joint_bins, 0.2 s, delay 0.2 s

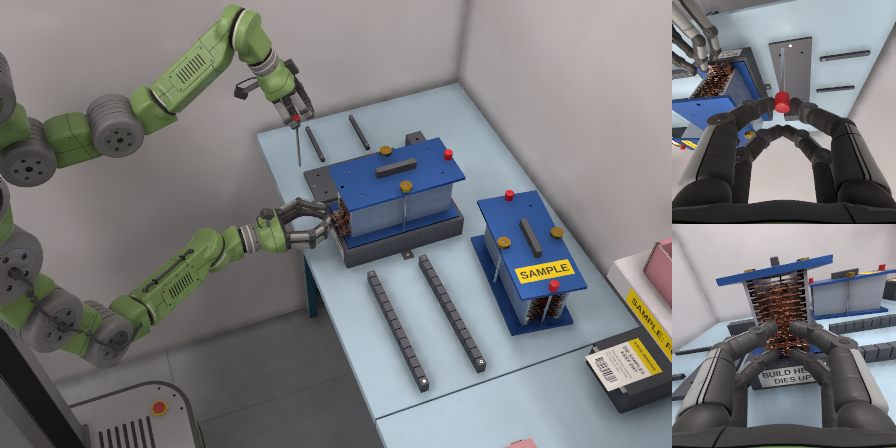R joints -38 7 4 71 68 45 10, 637 41 102, 100 0 0, 0 -99 -15, 12, tips 19 -14 146, 18 14 146, -18 14 147, -18 -14 146. L joints 4 8 70 46 143 124 36, 653 211 251, 41 -7 -91, 17 99 0, 12, tips 18 12 146, 18 -16 146, -18 -6 146, -18 4 146. Torso joints 780. Base. Camera 354 -950 1278, 20 62 -76, 94 -33 -3

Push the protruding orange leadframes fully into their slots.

132 136 126 120 124 124 134 24 128 128 128 128 128 128 128 128 128 128 128 128 128 127 129 128 128 128 128 0 128 128 128 128 128 128 128 128 128 128 128 128 128 128 128 128
